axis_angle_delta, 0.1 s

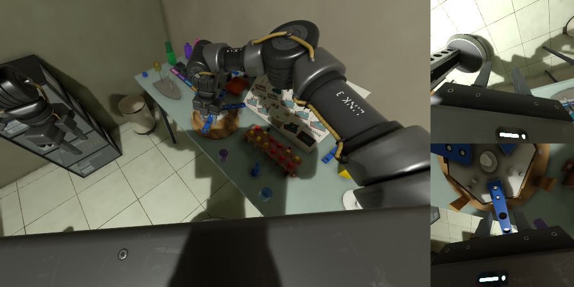R 586 -7 909, 0 0 -100, -40 -92 0, 44. L 409 400 1033, 0 -1 -100, 100 3 0, 44. Base. Camera 120 -4 1447, 54 -4 -84, -7 -100 0

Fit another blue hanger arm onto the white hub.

right position: -0.1 -0.1 0.9
left position: 0.0 0.0 0.0; rotation: 0.93 -0.35 0.11 0.1
base: 0.0 0.0 0.0
